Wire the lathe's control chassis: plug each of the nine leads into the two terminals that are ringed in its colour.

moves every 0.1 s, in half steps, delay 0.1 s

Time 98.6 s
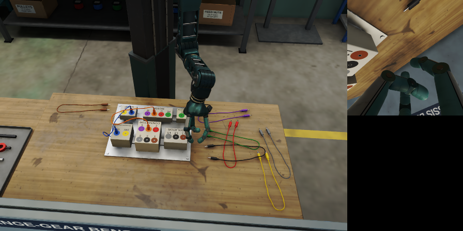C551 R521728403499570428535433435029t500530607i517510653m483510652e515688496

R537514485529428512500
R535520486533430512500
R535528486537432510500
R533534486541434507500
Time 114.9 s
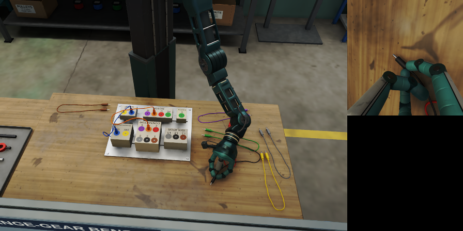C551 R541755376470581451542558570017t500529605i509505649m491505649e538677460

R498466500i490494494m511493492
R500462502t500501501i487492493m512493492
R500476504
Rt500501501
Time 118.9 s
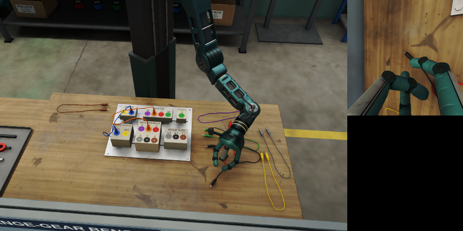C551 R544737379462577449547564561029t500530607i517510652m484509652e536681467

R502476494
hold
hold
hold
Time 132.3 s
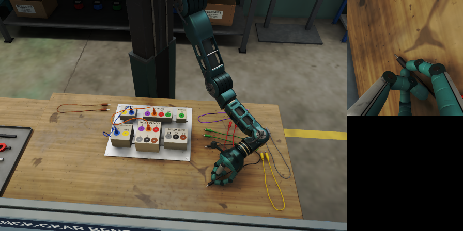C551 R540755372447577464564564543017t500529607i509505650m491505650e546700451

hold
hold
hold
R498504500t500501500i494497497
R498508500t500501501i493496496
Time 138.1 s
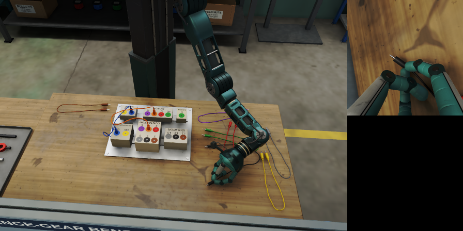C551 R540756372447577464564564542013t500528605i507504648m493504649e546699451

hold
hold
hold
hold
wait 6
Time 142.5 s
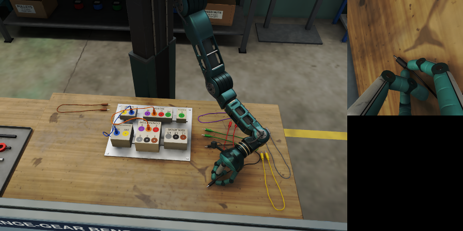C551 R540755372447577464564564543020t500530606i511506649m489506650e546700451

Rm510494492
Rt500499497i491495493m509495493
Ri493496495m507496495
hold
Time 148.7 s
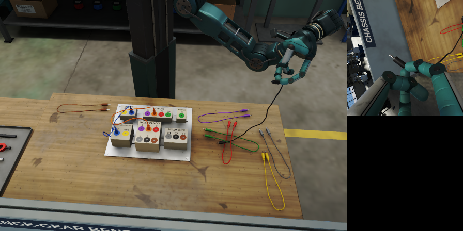C551 R582651405452567443569569521014t500529605i508505647m493504648e583674461

hold
hold
hold
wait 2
R500492500e500492500
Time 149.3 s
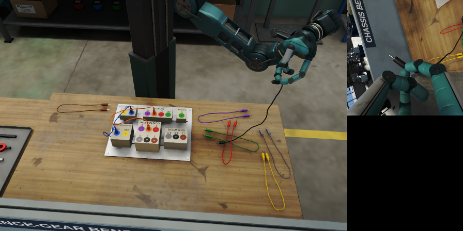C551 R582651405452567443569569522014t500529605i508505647m493504648e583674461

R500478500e500478500
R500464500e500464500
R500452500e502454498
R500446500e504450498
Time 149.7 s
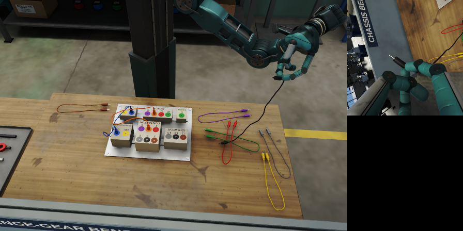C551 R582645405452567443569569522014t500529605i508505647m493504648e583669461

R500450500e502452498
R500454500e500454500
R500454500e500454500
R500454500e500454500
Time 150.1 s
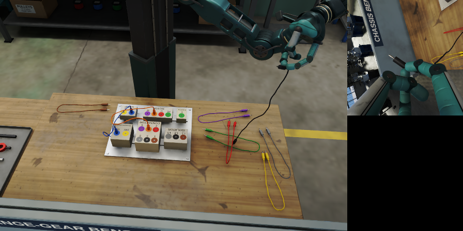C551 R582634405452567443569569522014t500529605i508505647m493504648e583659461

R498456500e500456500
R498456500e500458500
R500458500e500458500
R500464500e498460502
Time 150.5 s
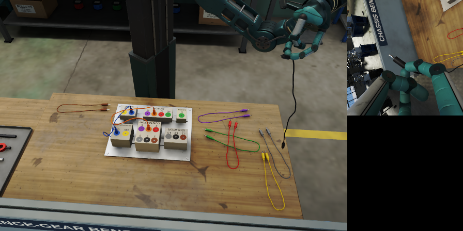C551 R582625405452567443569569522014t500529605i508505647m493504648e583650461

R500474500e496470502
hold
hold
hold
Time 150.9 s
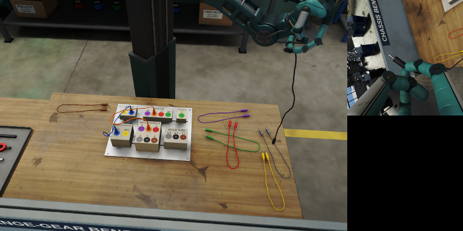C551 R582621405452567443569569522014t500529605i508505647m493504648e583644461

hold
hold
hold
hold
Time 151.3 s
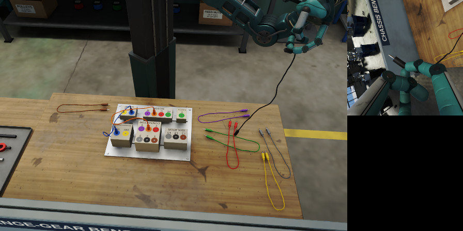C551 R582621404452567443569569522014t500529605i508505647m493504648e583644461

hold
hold
hold
hold
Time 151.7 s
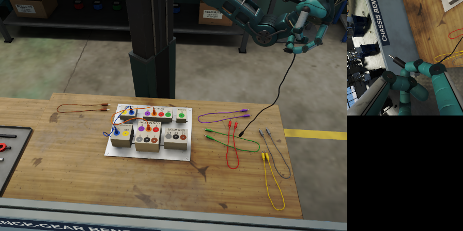C551 R582621405452567443569569522014t500529605i508505647m493504648e583644461

hold
hold
hold
hold
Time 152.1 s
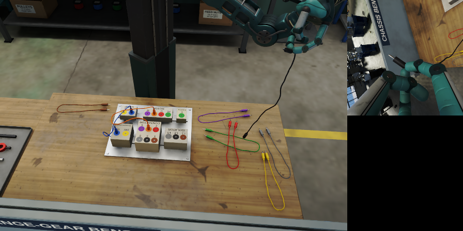C551 R582621405452567443569569522014t500529605i508505647m493504648e583644461

hold
hold
hold
hold
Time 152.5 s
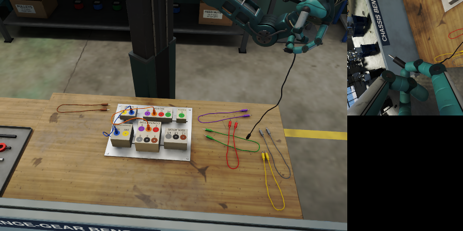C551 R582621405452567443569569522014t500529605i508505647m493504648e583644461

hold
hold
hold
hold
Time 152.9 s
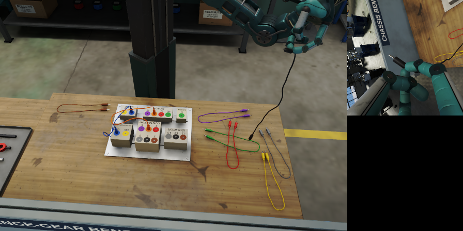C551 R582621405452567443569569522014t500529605i508505647m493504648e583644461

hold
hold
hold
hold
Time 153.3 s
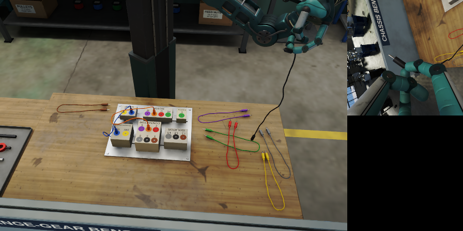C551 R582621405452567443569569522014t500529605i508505647m493504648e583644461

hold
hold
hold
hold
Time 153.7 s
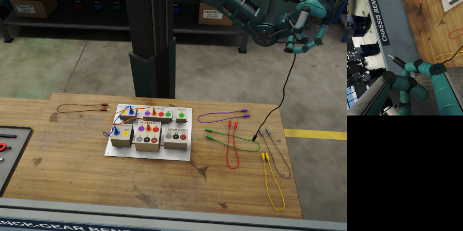C551 R582621405452567443569569522014t500529605i508505647m493504648e583644461

hold
hold
hold
hold
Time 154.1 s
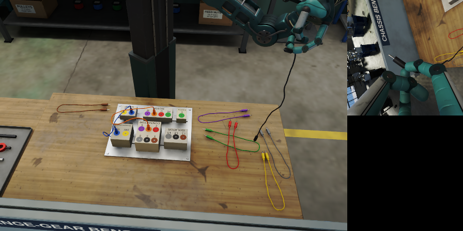C551 R582621405452567443569569522014t500529605i508505647m493504648e583644461

hold
hold
hold
hold
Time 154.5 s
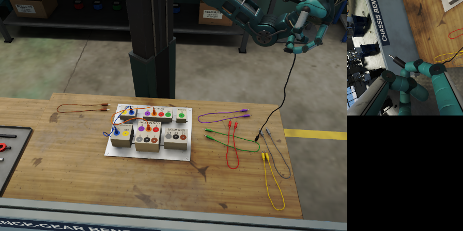C551 R582621405452567443569569522014t500529605i508505647m493504648e583644461

hold
hold
hold
hold
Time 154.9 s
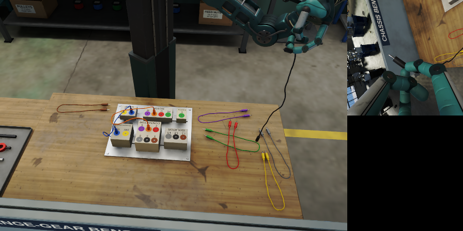C551 R582621405452567443569569522014t500529605i508505647m493504648e583644461

hold
hold
hold
hold
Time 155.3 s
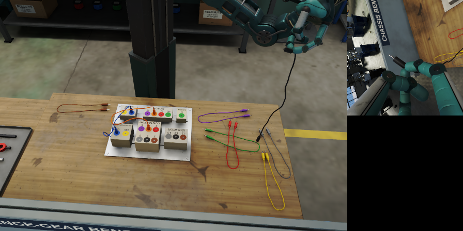C551 R582621405452567443569569522014t500529605i508505647m493504648e583644461

hold
hold
hold
hold
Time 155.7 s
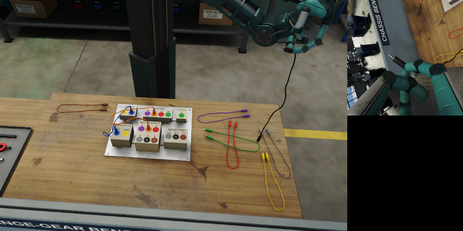C551 R582621405452567443569569522014t500529605i508505647m493504648e583644461

hold
hold
hold
hold
hold
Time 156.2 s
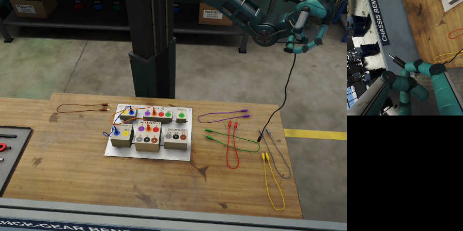C551 R582621405452567443569569522014t500529605i508504647m493504648e583644461

hold
hold
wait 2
R489500489
R476500474496500496500
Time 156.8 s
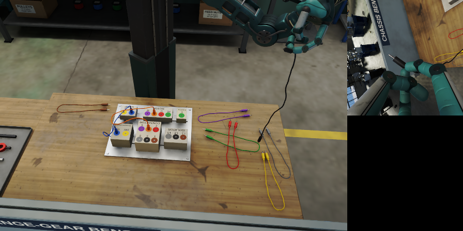C551 R582621405452567443569569522014t500529605i508504647m493504648e583644461

R457502453491500493500
R439504436485500487500
R429504425481502483500
R424504421479502481500
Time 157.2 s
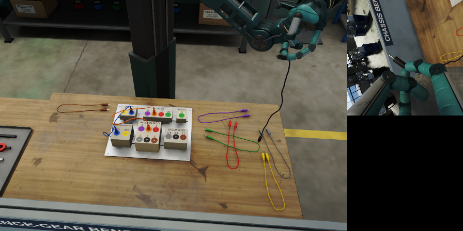C551 R574621395455566439573566518014t500529605i508504647m493504648e578647455

R424504421479502479500
R425506423476502478500
R423518433474504476500
R420534445472506474500
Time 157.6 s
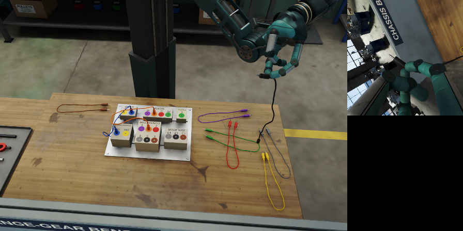C551 R559622378464562430583556507014t500529605i508504647m493504648e567651446

R430558479472506472500
R447578514472506470500
R467588546472508468500
R482588565470510466500
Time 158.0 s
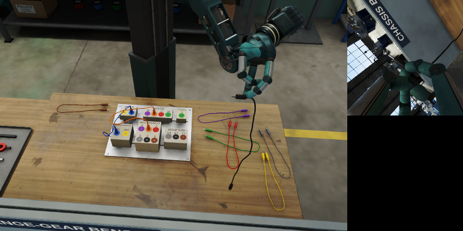C551 R545633372473553420592538494014t500529605i508504647m493504648e553664447

R497584574468510466500
R503582576466508466500
R505580578461504465500
R507578580459498465500
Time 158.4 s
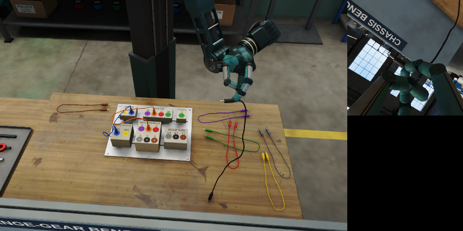C551 R543651387480539410598511482014t500529605i508504647m493504648e542680467

R511576579457492463500
R517574579455488457500
R527572574456486449500
R535570568462484442500
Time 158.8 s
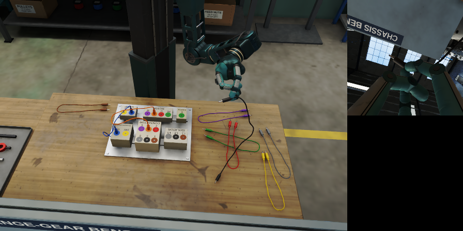C551 R546667403492514401597479489014t500529605i508504647m493504648e521689491

R540570563469488434500
R544568559479492427500
R540564559489498423500
R532560560497504422500
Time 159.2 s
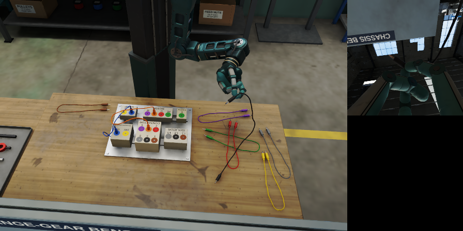C551 R554681417501492400577437506014t500529605i508504647m493504648e506688498

R518558561503512422500
R504558558507520423500
R485556549511530427500
R466552536512540435500
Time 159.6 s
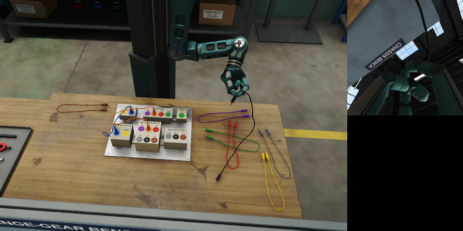C551 R558694430489494401533405502014t500529605i508504647m493504648e505688496

R441542512510552445500
R419532490509558455500
R408516470506558466500
R403504463502556476500
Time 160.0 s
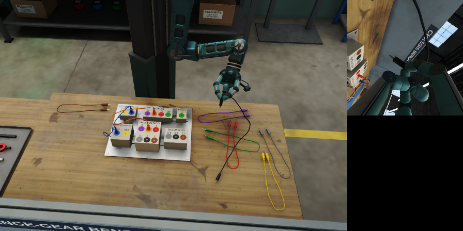C551 R545703434456512411491401491014t500529605i508504647m493504648e505688497

R401496461501554484500
R399490465499550488500
R400488469499546490500
R396490473497546490500
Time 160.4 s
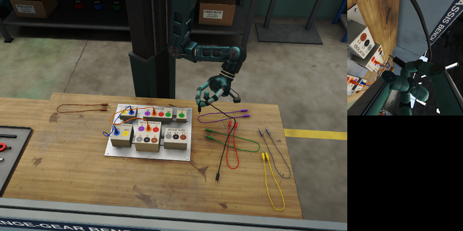C551 R523704427428521434474403497014t500529605i508504647m493504648e507688500

R396492473497548488500
R396492471497550488500
R397494465501550488500
R399500457505552488500
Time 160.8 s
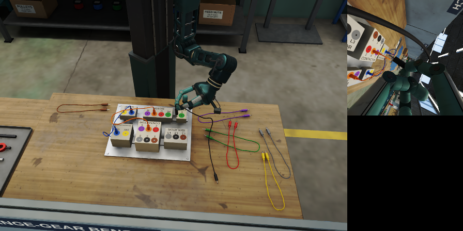C551 R501702422412528462466406509014t500529605i508504647m493504648e513689499

R404512448511556487500
R414524446517556487500
R433540454523550486500
R454556469525542488500
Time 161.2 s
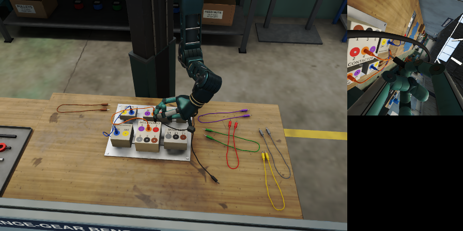C551 R481705413407538502463409516014t500529605i508504647m493504648e518687477

R471570482519530491500
R481574491514520493500
R492564497
R498546498502502498500
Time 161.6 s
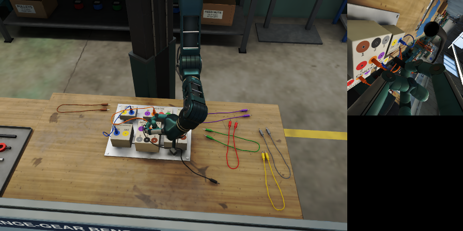C551 R474719409414541530461409512014t500529605i508504647m493504648e516682460

R500526500
hold
hold
hold
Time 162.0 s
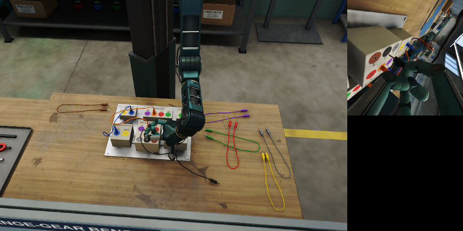C551 R473726409414541531460409512014t500529605i508504647m493504648e516681459

hold
R502506502503500514500
R502512502508500526500
R502512500507500520500
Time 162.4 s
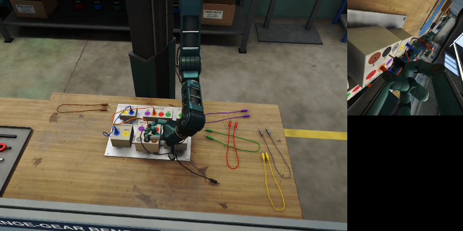C551 R473726409413538532463408511014t500529605i508504647m493504648e516681459

R502508498503500508500
R500510500
R498512500
R498512502
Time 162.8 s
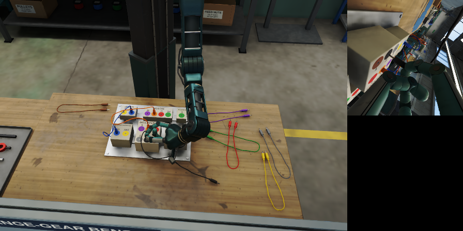C551 R474728409410529533472404508014t500529605i508504647m493504648e517680456

R500510500
hold
hold
hold
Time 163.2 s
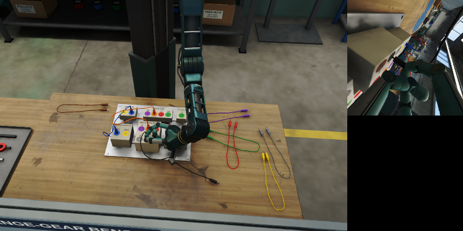C551 R474730409410529533472404508014t500529605i508504647m493504648e517679456

hold
R500510502
R500516502
R500522502
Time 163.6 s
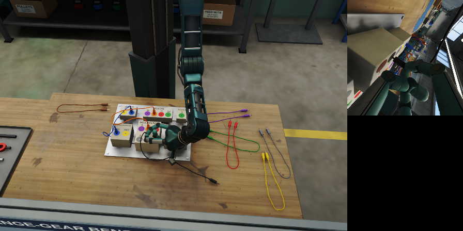C551 R474730409410529533472404508014t500529605i508505647m493504648e517679455

R498524502
R500518502t500500499
R500514500
hold
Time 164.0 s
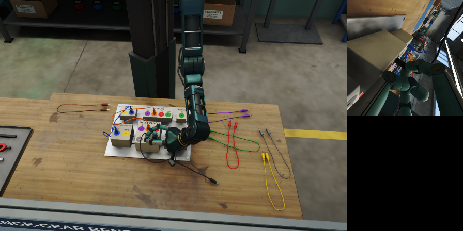C551 R474732409410528532473404509016t500529605i509505648m492505648e518679454

R498510502t500500501
Rm509495495
Rt500501502
hold
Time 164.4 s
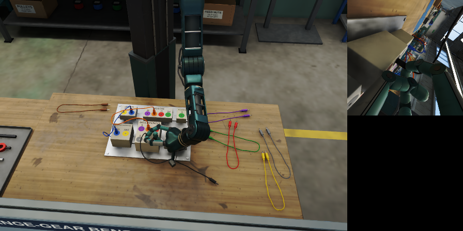C551 R474733409410529532473404509016t500529605i509505648m491505648e518679454

hold
hold
R498500502
R498494504
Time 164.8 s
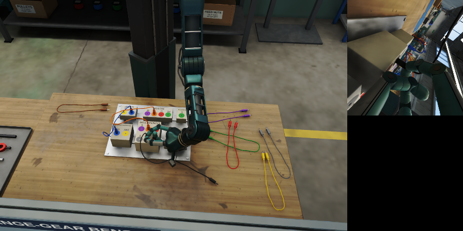C551 R474733409410529532473404509017t500530606i509505648m491505648e518679454

R498494502
R498496502
hold
hold
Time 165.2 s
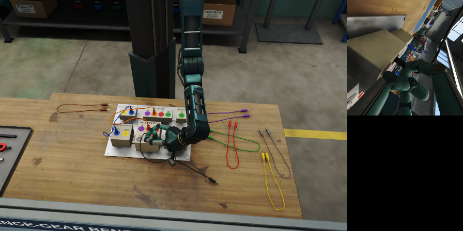C551 R474732409410529533472404508015t500530606i508505648m493504648e517679455

hold
Ri508504499m491505501
Ri509505499m491505499
Ri509505499m491505499
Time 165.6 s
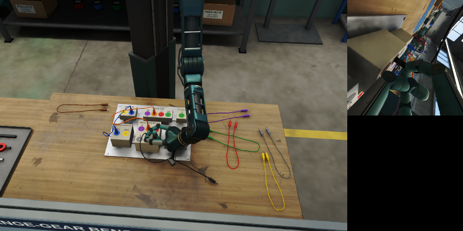C551 R474732409410529533472404508016t500530606i509505647m492504647e517679455

Rt500499498i508505502m491505502
Ri503502504m496502504
Ri499499504m500500504
Ri497498503m501499503
